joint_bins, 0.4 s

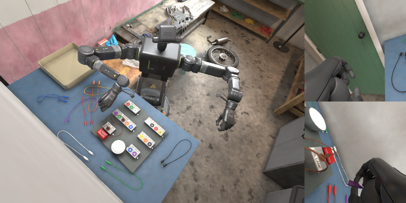R joints 122 52 -105 123 41 -98 66, 535 -296 143, 23 -55 -80, 94 -8 32, 1, tips 18 35 106, 19 56 108, 7 45 63, -10 43 56, -22 41 51. L joints 106 87 -77 103 89 -50 19, 538 434 190, 36 -21 -91, -93 0 -37, 11, tips 17 -29 106, 18 -65 108, 6 -43 74, -10 -40 66, -22 -39 60. Torso joints 183. Base. Camera 1012 -33 1103, -53 4 -85, -14 98 13

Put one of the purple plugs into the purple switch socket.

136 109 121 139 133 128 99 0 128 128 128 128 128 128 128 128 128 128 128 128 128 128 128 128 128 128 128 128 128 128 28 128 128 128 128 128 128 128 128 128 128 128 128 128 128 128 128 128 128 128
